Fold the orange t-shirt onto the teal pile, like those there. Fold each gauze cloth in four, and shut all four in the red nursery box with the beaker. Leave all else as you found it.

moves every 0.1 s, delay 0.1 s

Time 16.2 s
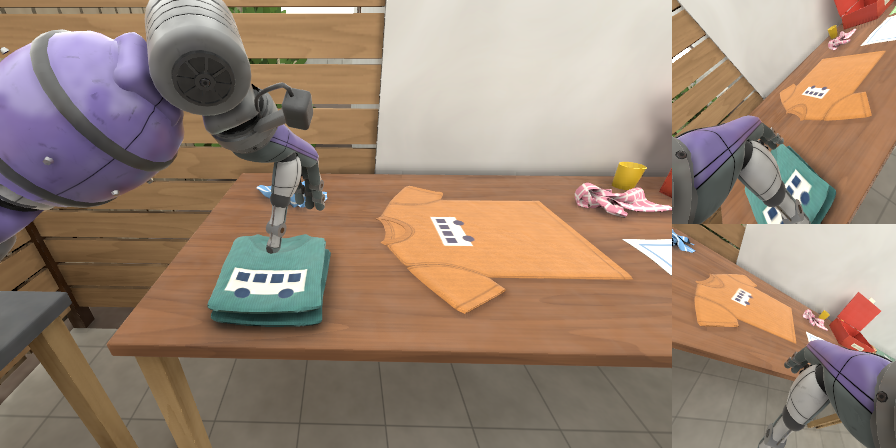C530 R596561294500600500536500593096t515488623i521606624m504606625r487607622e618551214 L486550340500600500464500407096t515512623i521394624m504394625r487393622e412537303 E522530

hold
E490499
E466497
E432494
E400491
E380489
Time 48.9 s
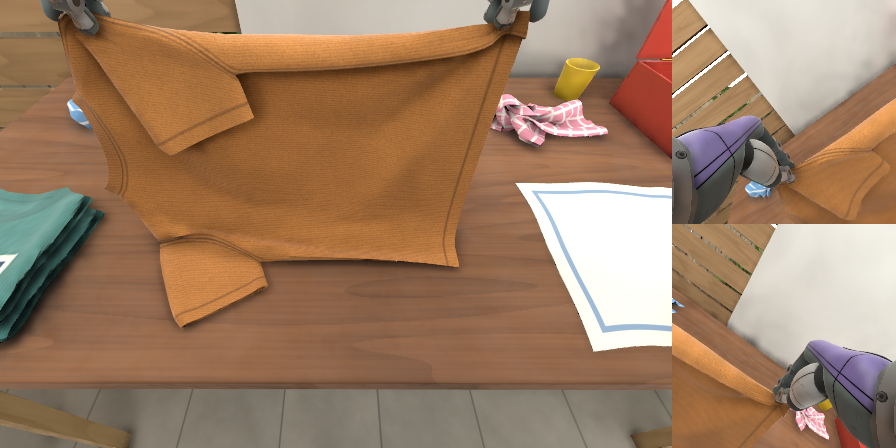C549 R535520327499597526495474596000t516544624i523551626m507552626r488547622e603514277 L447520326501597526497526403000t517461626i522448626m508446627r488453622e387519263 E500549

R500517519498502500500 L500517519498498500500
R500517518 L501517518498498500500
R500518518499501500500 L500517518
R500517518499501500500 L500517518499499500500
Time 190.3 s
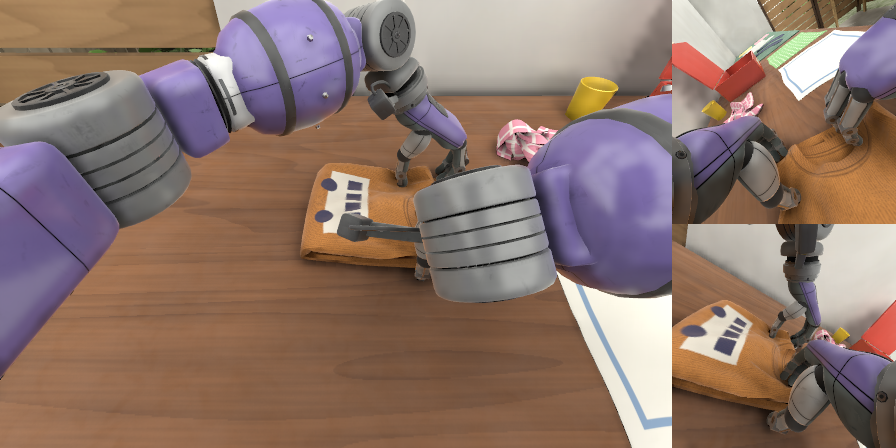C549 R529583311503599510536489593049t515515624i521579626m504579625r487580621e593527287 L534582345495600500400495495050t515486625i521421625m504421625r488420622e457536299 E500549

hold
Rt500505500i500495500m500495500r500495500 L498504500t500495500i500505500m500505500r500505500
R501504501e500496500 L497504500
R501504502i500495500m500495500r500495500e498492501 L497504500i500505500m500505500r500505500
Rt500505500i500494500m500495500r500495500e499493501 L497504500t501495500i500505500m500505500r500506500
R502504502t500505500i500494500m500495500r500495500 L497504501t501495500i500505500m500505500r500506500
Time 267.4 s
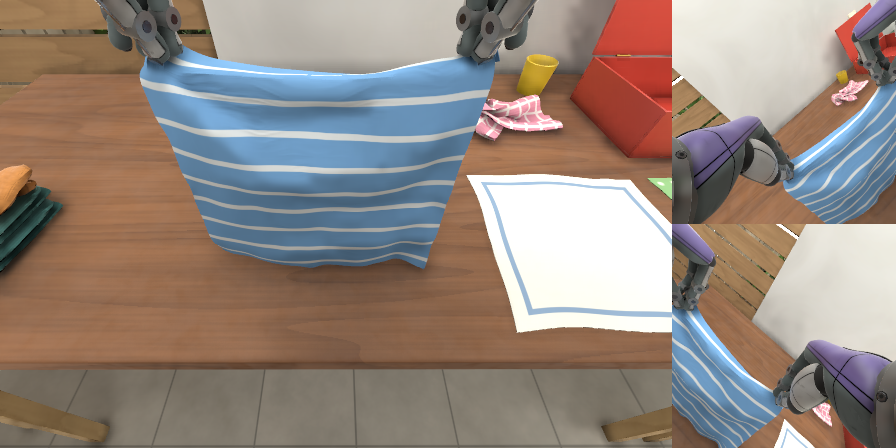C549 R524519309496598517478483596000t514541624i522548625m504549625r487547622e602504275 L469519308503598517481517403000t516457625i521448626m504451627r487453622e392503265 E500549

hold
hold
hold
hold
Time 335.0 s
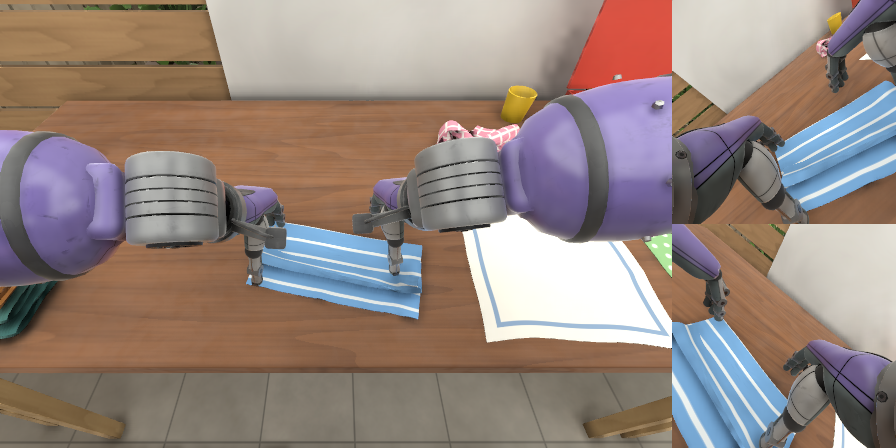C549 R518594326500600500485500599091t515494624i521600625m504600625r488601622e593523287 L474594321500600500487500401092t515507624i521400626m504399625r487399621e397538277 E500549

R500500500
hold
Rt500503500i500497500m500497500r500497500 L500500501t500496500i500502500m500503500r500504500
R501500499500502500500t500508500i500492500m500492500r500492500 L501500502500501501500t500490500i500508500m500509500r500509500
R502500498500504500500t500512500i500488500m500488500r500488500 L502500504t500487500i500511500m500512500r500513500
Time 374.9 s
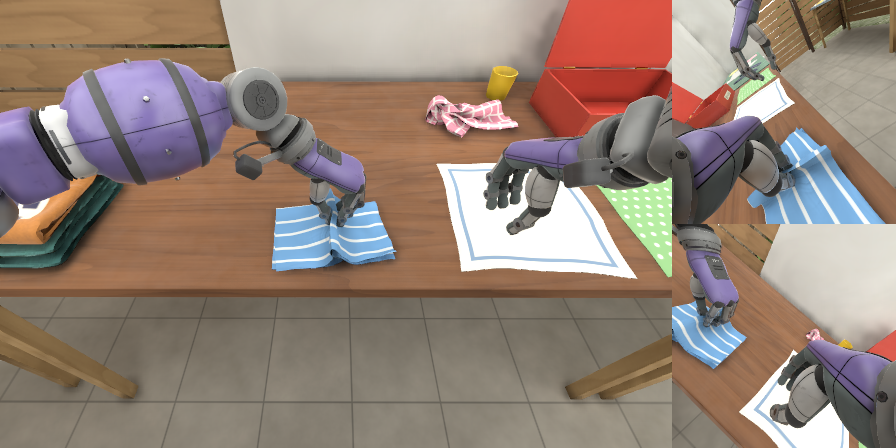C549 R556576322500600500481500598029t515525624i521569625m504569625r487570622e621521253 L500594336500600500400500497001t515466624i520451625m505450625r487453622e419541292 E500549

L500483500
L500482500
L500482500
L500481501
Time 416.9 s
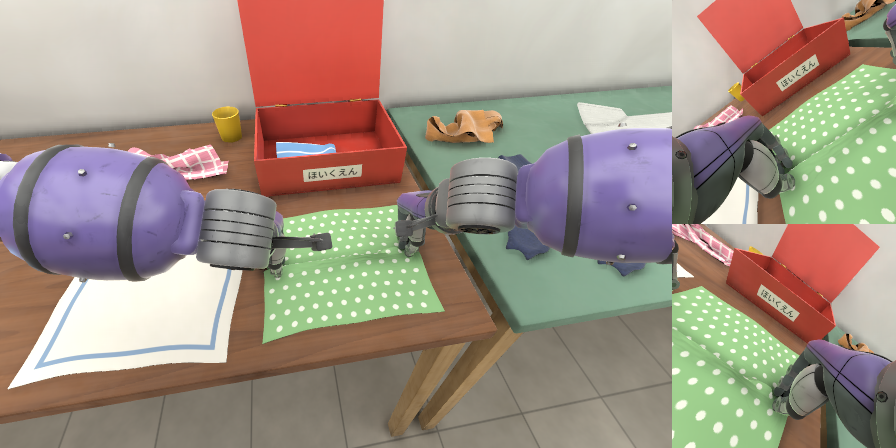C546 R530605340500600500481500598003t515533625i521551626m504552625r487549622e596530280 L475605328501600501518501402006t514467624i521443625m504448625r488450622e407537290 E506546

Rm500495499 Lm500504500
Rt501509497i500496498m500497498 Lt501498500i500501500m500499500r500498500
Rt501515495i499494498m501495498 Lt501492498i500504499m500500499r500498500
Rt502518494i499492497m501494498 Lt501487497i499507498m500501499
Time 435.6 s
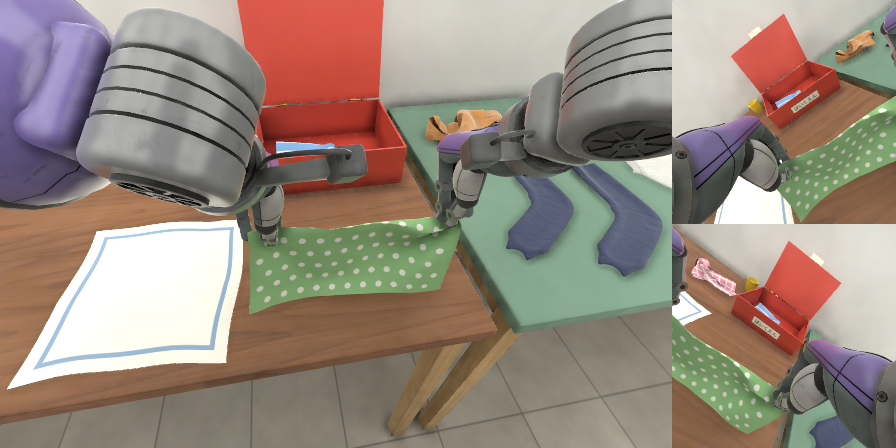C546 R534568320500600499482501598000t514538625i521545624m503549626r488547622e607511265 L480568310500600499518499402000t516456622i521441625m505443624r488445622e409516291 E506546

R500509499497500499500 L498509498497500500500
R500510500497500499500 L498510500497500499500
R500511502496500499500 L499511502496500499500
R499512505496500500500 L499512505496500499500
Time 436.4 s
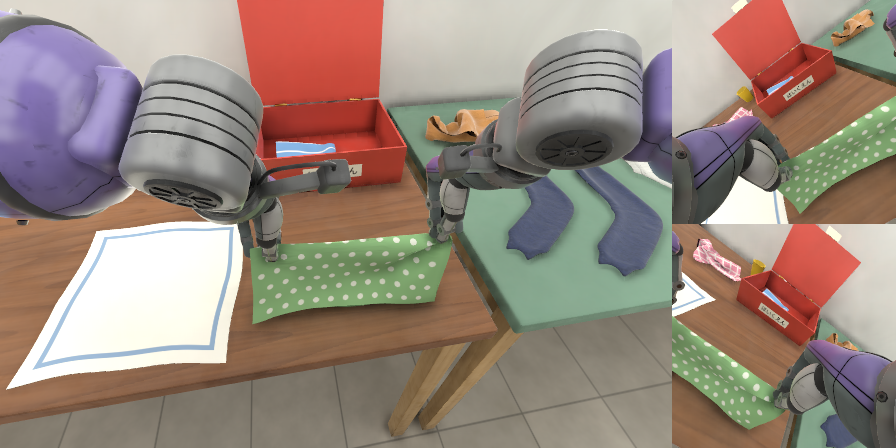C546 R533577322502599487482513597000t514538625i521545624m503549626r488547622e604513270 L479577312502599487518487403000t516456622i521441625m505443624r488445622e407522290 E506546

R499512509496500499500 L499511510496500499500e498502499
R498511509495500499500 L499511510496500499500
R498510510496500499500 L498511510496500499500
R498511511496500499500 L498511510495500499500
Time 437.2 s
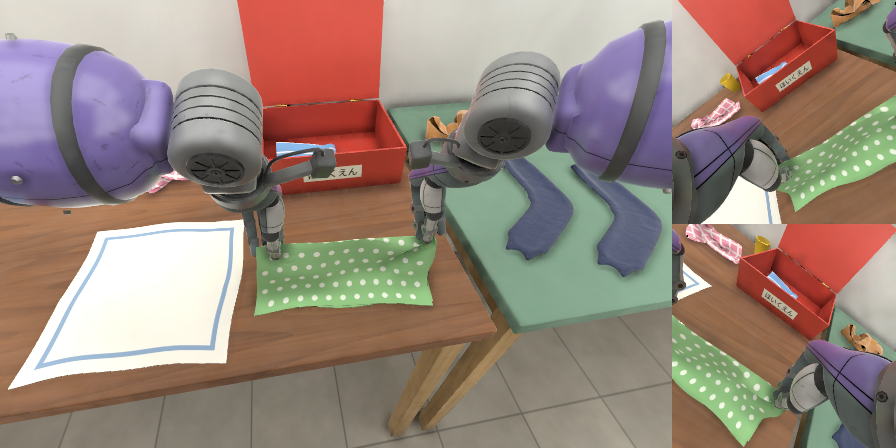C546 R532586330504597476482525595000t514538625i521545624m503549626r488547622e597517278 L478586320505597476518475405000t516456622i521441625m505443624r488445622e406526290 E506546

R498509511495500499500 L498510511496500499500
R498510512495500499500 L498509511496500500500
R498510512496500499500 L498510511495500500500
R498510511496500499500 L498510512495500499500
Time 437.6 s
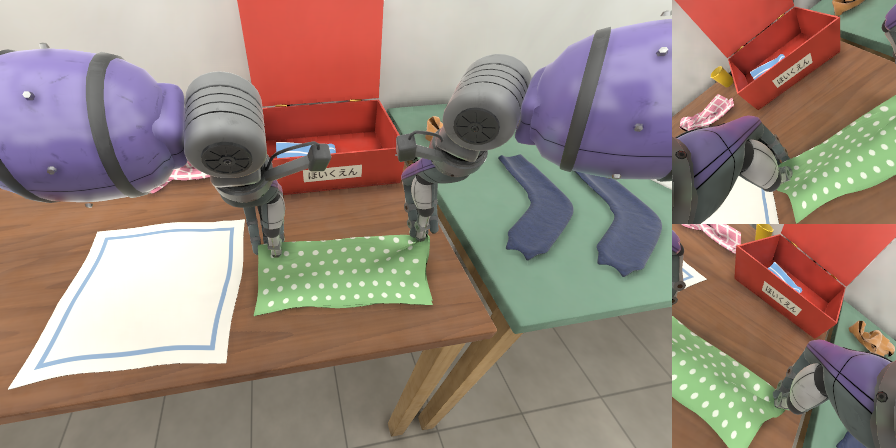C546 R531590335506595468482532593000t514538625i521545624m503549626r488547622e592519282 L477590325506595469518468407000t516456622i521441625m505443624r488445622e407528290 E506546

R498509511496500499500 L498509511496500499500
R498509511496500499500 L498508511496500499500
R499509511496500499500 L498509510496500499500
R499509511496500499500 L499510511496500499500
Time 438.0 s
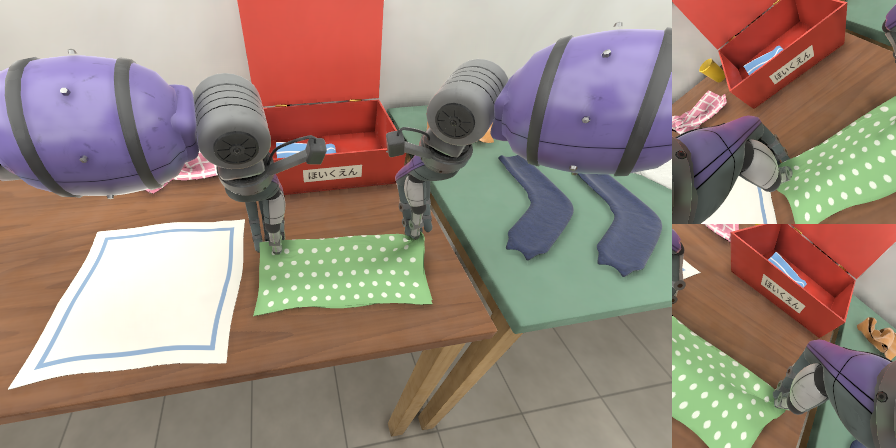C546 R530594339507593463483537591000t514538625i521545624m503549626r488547622e587522285 L476594328507593463517463409000t516456622i521441625m505443624r488445622e408531291 E506546

R498509510496500500500 L499509511496500499500
R498509510496500500500 L498509510496500499500
R498508510497500499500 L498508510497500500500
R498508509498500499500 L498508509498500500500
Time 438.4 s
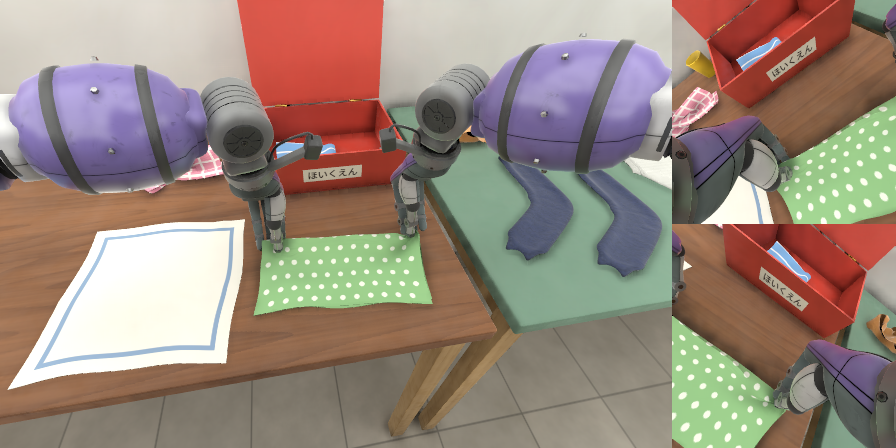C546 R529598343508590457483544588000t514538625i521545624m503549626r488547622e581525289 L475598333508590457516456412000t516456622i521441625m505443624r488445622e410533293 E506546

R498508509498500500500 L499508509498500500500
R498507509 L498507509
R499506508499500500500 L499506508499500500500e503500502
R499505506 L499505506e503499502
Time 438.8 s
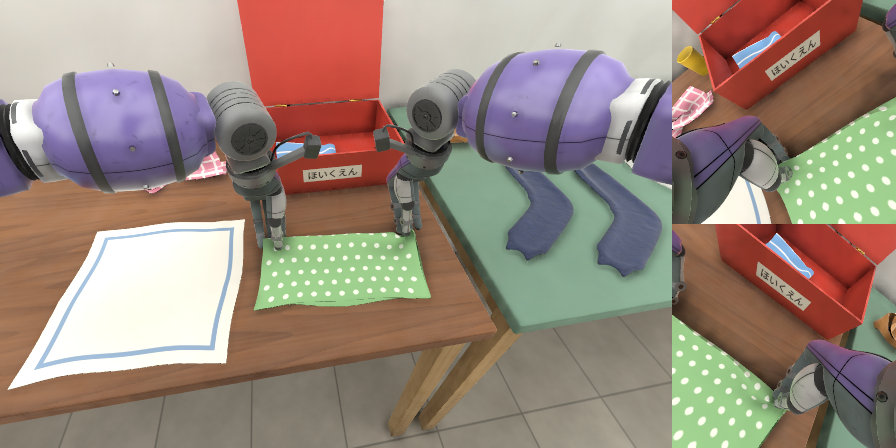C546 R529601347508589455483546587000t514538625i521545624m503549626r488547622e576528291 L475601337508589455516454413000t516456622i521441625m505443624r488445622e413535294 E506546

R500504504 L499503504
R500501503 L500501502
L500501501
hold
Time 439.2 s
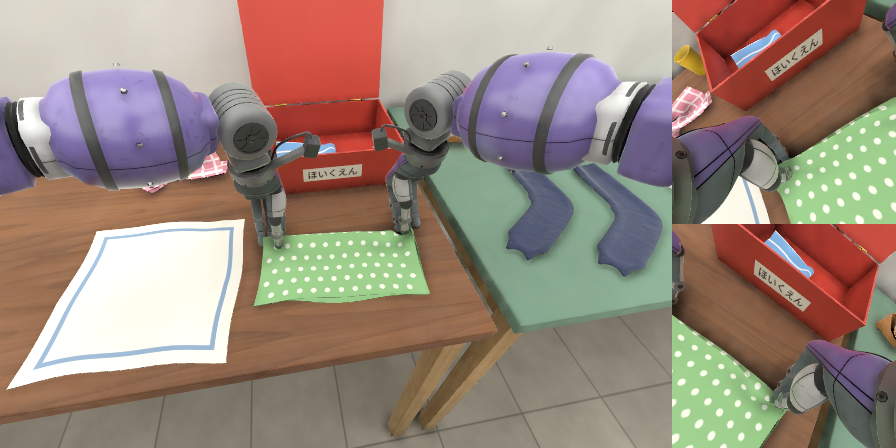C546 R528602348508589454483547587000t514538625i521545624m503549626r488547622e574530292 L474602338508588454516453413000t516456622i521441625m505443624r488445622e414534294 E506546

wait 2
R500500500i499495498r500501500
Rt502508497i500503501m500502499r499507501 Lt500502500i500500499m499497500r500495500
Rt501492499i501517503m500517501r499517501 L500499501501500500500t499516502i500491500m499488501r500487500
R500499501501500500500t501481500i501528502m501520501r499525500 Lt499525503i500485501m500484501r500484500
R500499501502500500500t501478500i500523501m501523500r500519500 L500499501502500500500t500523502i500485501m500485501
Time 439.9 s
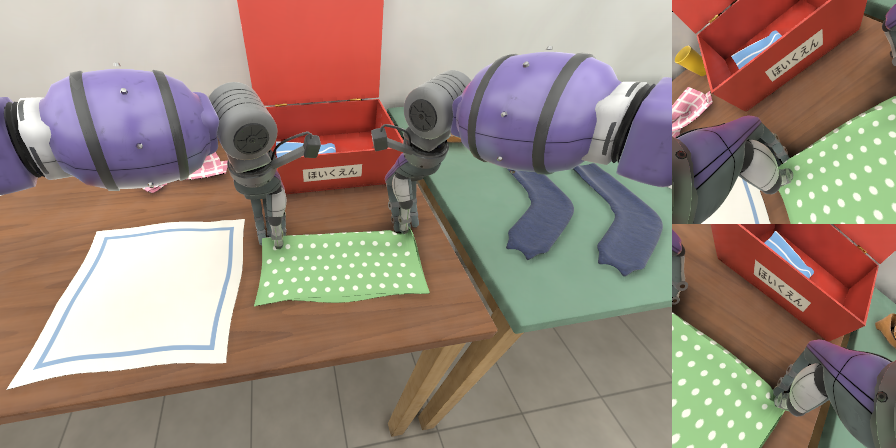C546 R528602348508589454483546587003t515537624i522553626m503557626r487557623e574529292 L474602338508589455516454413011t515463623i521437625m504436625r488438622e414534294 E506546

R500498501502500500500t500485500i499517499r501509499 L499499501502500500500r500490500
R499499501502500500500m500507499r501506499 L499499501502500500500
R499499502502500501500 L500499502502500501500t500502500
R500499502503500501500r500504500 L500499502503500501500r500498500
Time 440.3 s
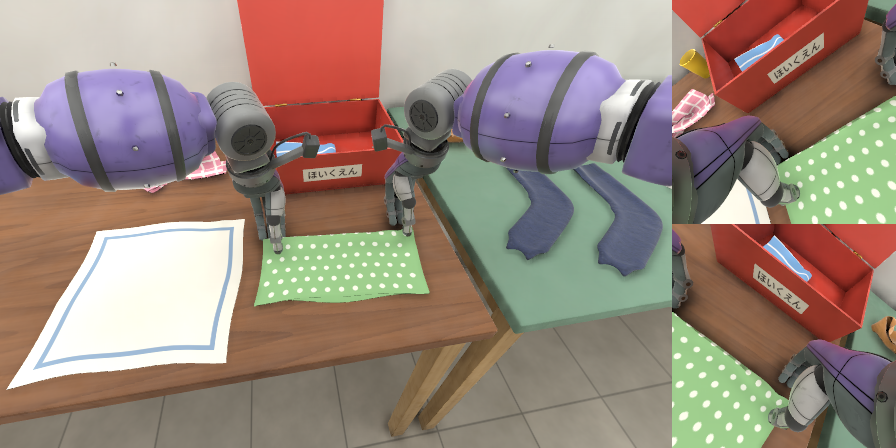C546 R528601349508590457483544588041t515519624i521574626m504575626r487572622e574529291 L474601339508590457516456412041t515481624i521425625m504425626r488426622e413534294 E506546

R500499502503500501500 L500498502503500500500
R500499502503500500500 L499498502503500500500
R499499503503500500500 L499499503503500501500
R500499504504500501500 L500500503504500501500
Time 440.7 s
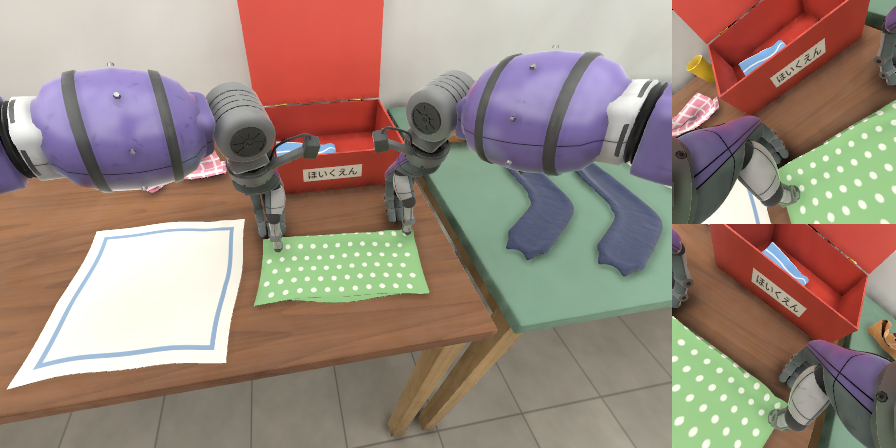C546 R528601350507592461483540590042t515518624i521576626m504575625r487576622e576529291 L474601340507592461517460410042t515482625i521425625m504425626r488424622e413534294 E506546

R499499504505500501500 L500500504505500501500
R499500505506500501500e503496499 L499500506506500501500
R498500507506500501500 L498500507506500501500
R499501509507500501500 L499500508507500501500
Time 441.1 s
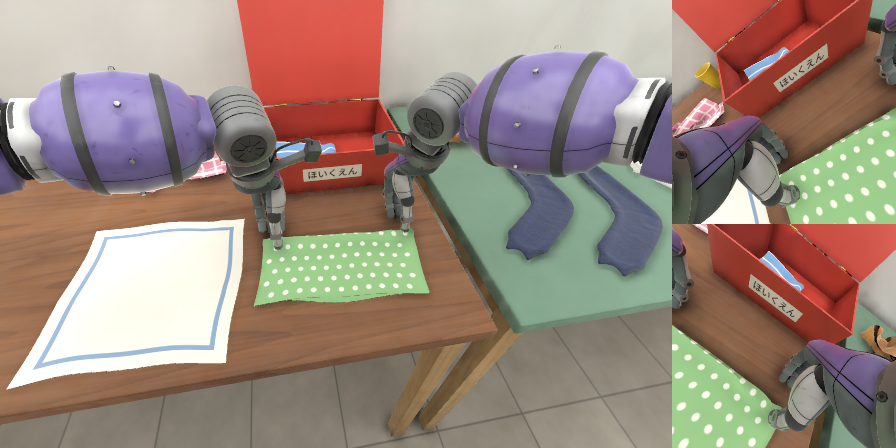C546 R528601352506595468482533593042t515518624i521576626m504575625r487576622e577528290 L474601342506595468517468407042t515482625i521425625m504425626r488424622e412533294 E506546

R499501508507501501500 L499500508507500501500
R499501507508500502500 L499501507507500501500
R499500506508500502500 L498500506507500501500
R499497504507500501500 L499498504507500501500
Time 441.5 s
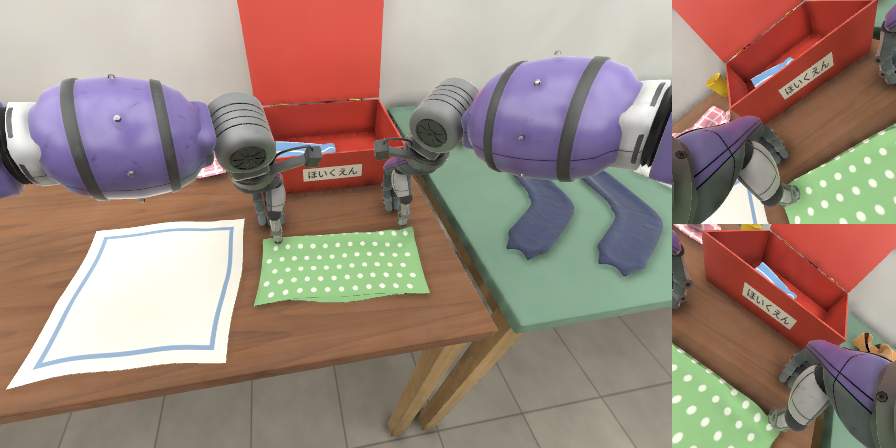C546 R527601356504597478482522596042t515518624i521576626m504575625r487576622e578527290 L473601346504597478518477404042t515482625i521425625m504425626r488424622e412534293 E506546

R499494504506500501500 L500494504507500501500
R500490503506500501500 L500490503507500501500e498493499
R501488503506500501500 L500487502506500501500
R500488501505500501500 L500489502505500501500
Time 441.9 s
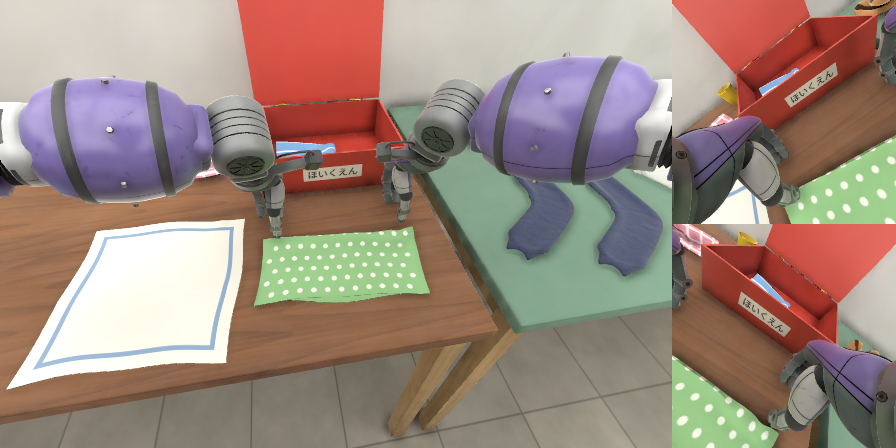C546 R527598358502599487482513597042t515518624i521576626m504575625r487576622e581526289 L473598348503599488518487402042t515482625i521425625m504425626r488424622e411533293 E506546

R499492500503500501500 L499492501503500501500
R500496501502500500500
L500498500
hold
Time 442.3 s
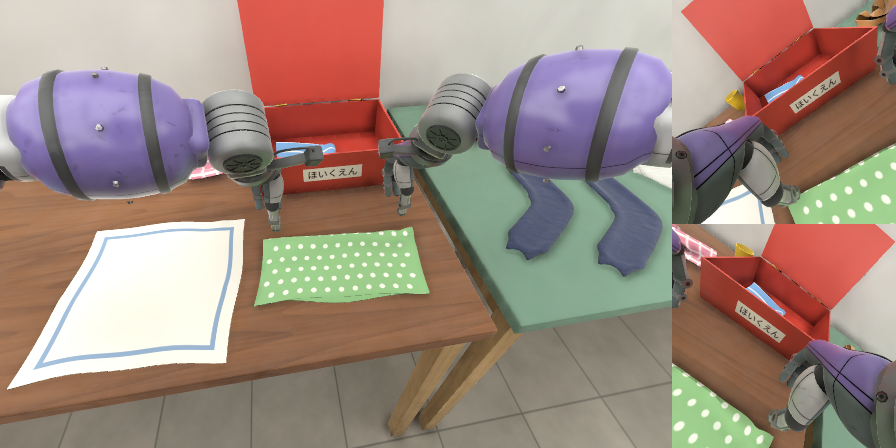C546 R527595358502600491482509598042t515518624i521576626m504575625r487576622e583525288 L472595348502600491518491402042t515482625i521425625m504425626r488424622e410531292 E506546

hold
R504497499 L502498499501503500500t500502500i500498500m500497500r500498500
R509493497501500501500 L504496498502506500500t500508500i500492500m500492500r500492500
R515489496503500501500 L507492496503510500500t500512500i500489500m500488500r500488500
R519486495504500501500 L509490495504514500500
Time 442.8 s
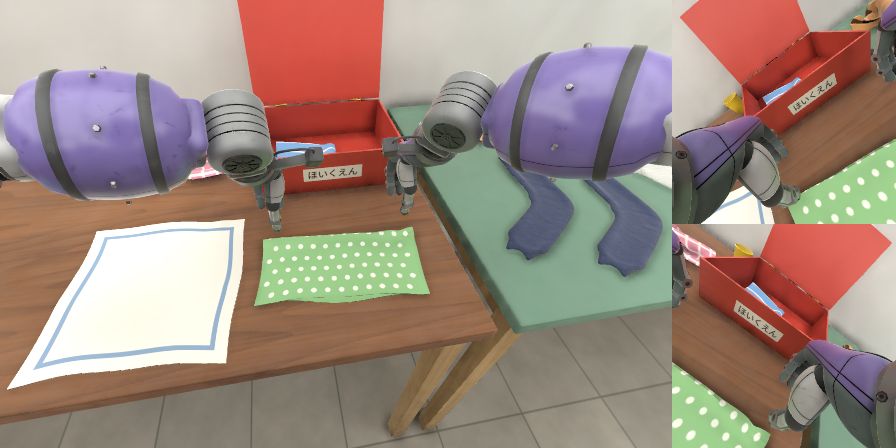C546 R528594358501600492482508598042t515518624i521576626m504575625r487576622e585524287 L473594348501600492514492401047t515484625i521422625m504422626r488422622e410531292 E506546

R521486494504500501500 L510490494504516500500
R521486494504500501500 L510491494504516499500t500502500i500498500
R520488495503500500500 L510493494503516499500
R518490495502500500500 L510495495502516500500e495495497
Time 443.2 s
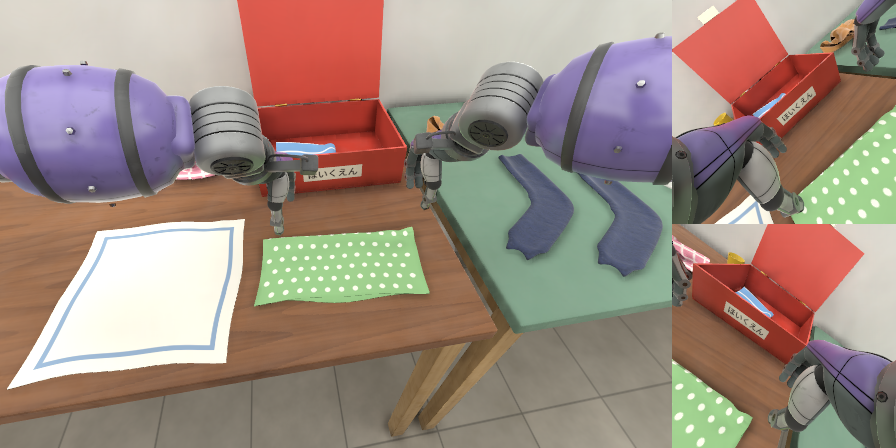C546 R537588356500600498482502598042t515518624i521576626m504575625r487576622e593522281 L477590346500600498493498400066t515494625i521413625m504412626r488412622e407530290 E506546

R516492495e513494490 L510497495501517501500e497495498
R515493495e510493490 L510498494501517501500e497497498
R514493496 L510499494500516500500e497498498
R514495495 L509501494500516500500e497499498
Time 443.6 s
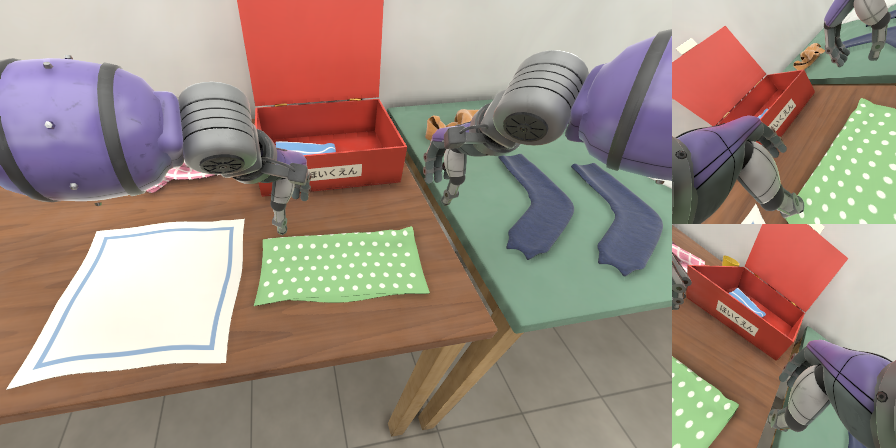C546 R543584354500600500482500598042t515518624i521576626m504575625r487576622e599519276 L481589344499600501469500405066t515494625i521413625m504412626r488412622e406528289 E506546

R514494495500501500500 L509500495500516500500
R514495495 L510501494500516500500
R513495495 L510501494500516500500
R513495495500501500500 L510501494500517500500
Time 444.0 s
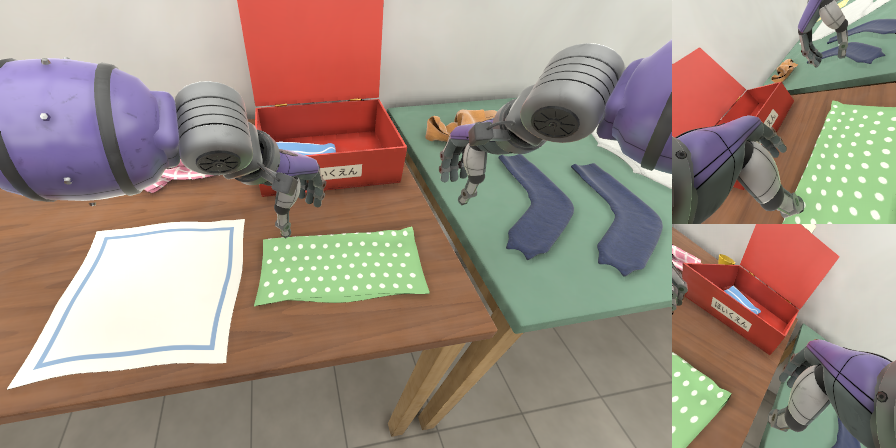C546 R549582352500600500482500598042t515518624i521576626m504575625r487576622e603518273 L485589341499600501448500414066t515494625i521413625m504412626r488412622e405528289 E506546

R512495496 L509501494500516500500
R512496496500501500500 L509502493500516500500
R512496495 L509503493500516500500
R511497495500501500500 L509503494499516500500e504498503
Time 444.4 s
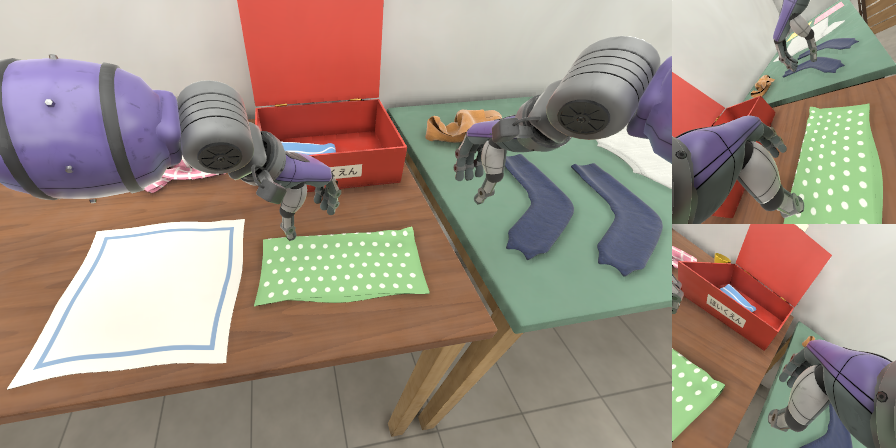C546 R555580350500600500484500599042t515518624i521576626m504575625r487576622e606518269 L489589339499600501429500429066t515494625i521413625m504412626r488412622e406528289 E506546

R510497495500502500500 L509503494499516500500e504498503
R510497495 L509503493500517500500e506501504
R509496496500502500500 L509505493500517500500e506503504
R509498495 L509505493500517500500
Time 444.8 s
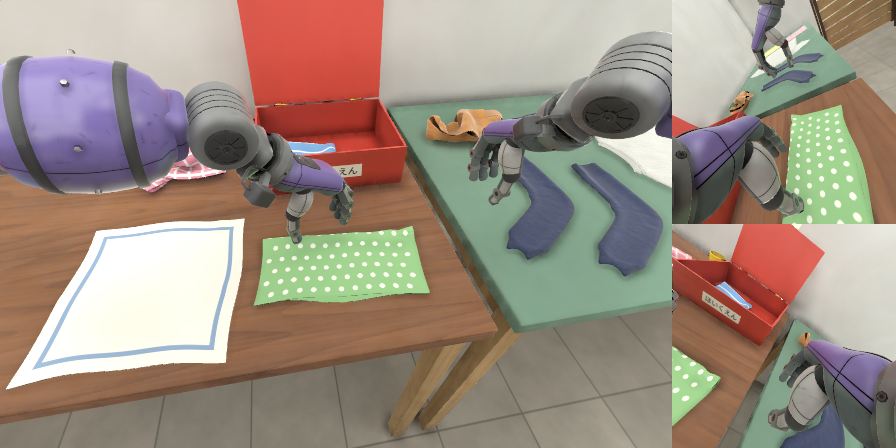C546 R559579348500600501486499599042t515518624i521576626m504575625r487576622e609518265 L493591336499600501415499448066t515494625i521413625m504412626r488412622e407528291 E506546

R508498495499502500500 L509506493500516500500
R507499495 L509507492499517499500
R506499496500502500500 L509508493499517499500
R505499496 L508508493500516500500
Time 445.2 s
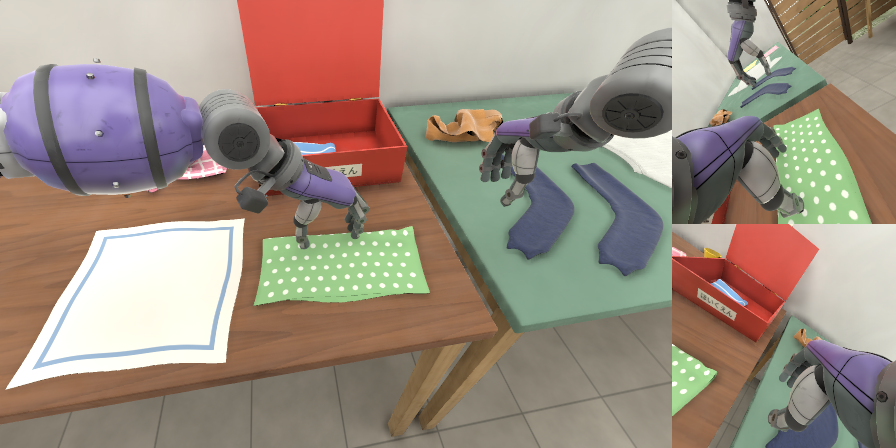C546 R562578346500600500488500599042t515518624i521576626m504575625r487576622e611518263 L497593333500600500405500470066t515494625i521413625m504412626r488412622e410531292 E506546

R504499496500501500500 L507507494500513500500
R503500497500501500500 L505506496500509500500
R501500499 L502502499500505500500
L500501499500502500500
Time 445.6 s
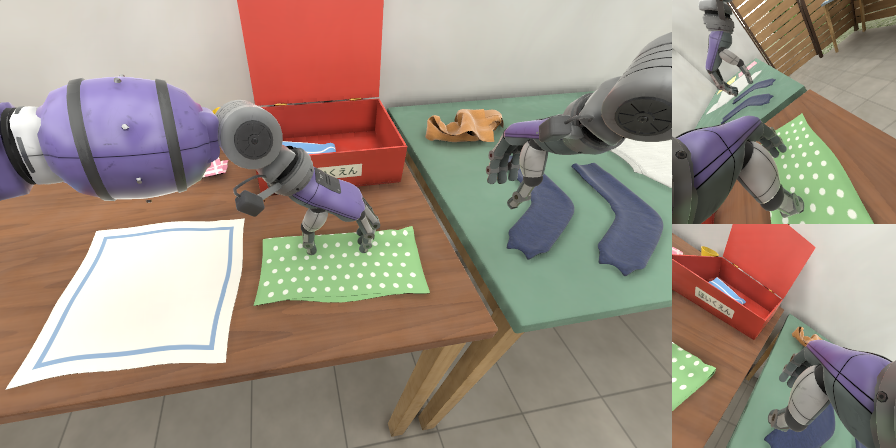C546 R564577345500600500490500599042t515518624i521576626m504575625r487576622e612518261 L500596331500600500401500489066t515494625i521413625m504412626r488412622e413534294 E506546

L500500500
hold
L500500500
L500504500
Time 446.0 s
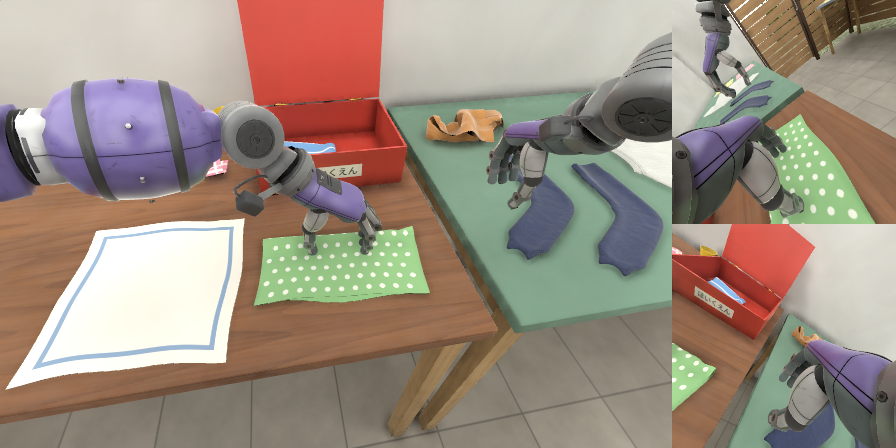C546 R564577345500600500490500600042t515518624i521576626m504575625r487576622e612518261 L500596330500600500400500490066t515494625i521413625m504412626r488412622e413535294 E506546

L500507500
L500512500
L500514500e501503500
L501513500
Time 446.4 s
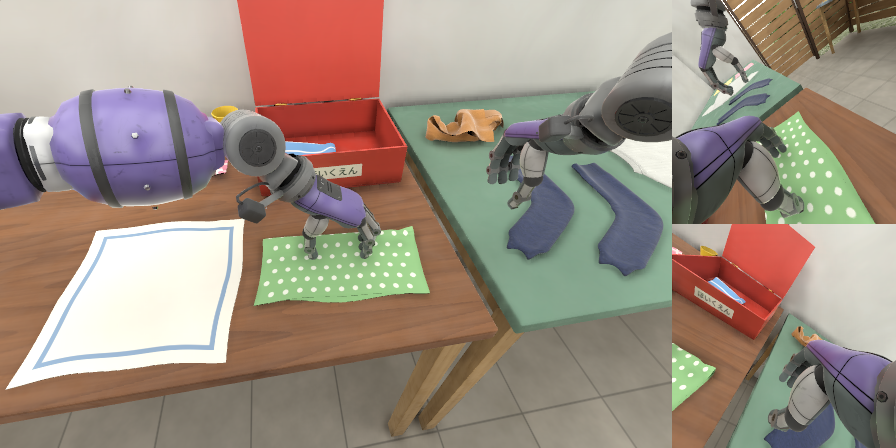C546 R564577345500600500490500600042t515518624i521576626m504575625r487576622e612518261 L500600330500600500400500490066t515494625i521413625m504412626r488412622e414536294 E506546

L501510500
L500509500
L500507501
L500505501
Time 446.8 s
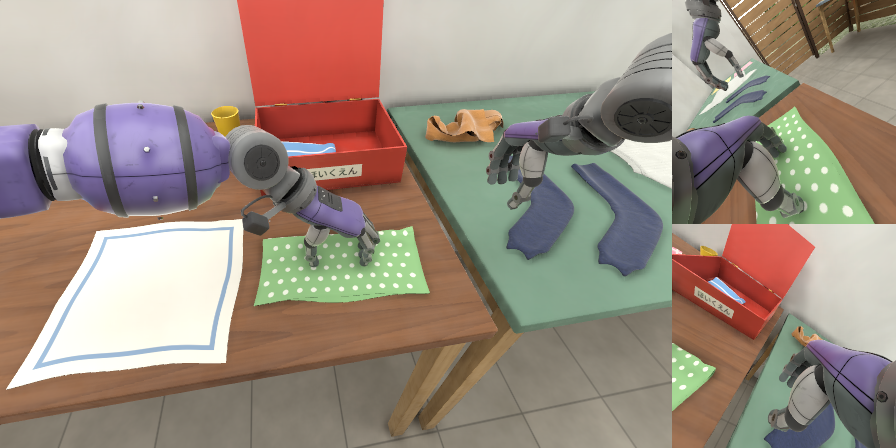C546 R564577345500600500490500600042t515518624i521576626m504575625r487576622e612518261 L500604330500600500400500490066t515494625i521413625m504412626r488412622e414538294 E506546

L500504500
L499504500
Lt500499500
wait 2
Lt500495500i500505500m500505500r500505500
hold
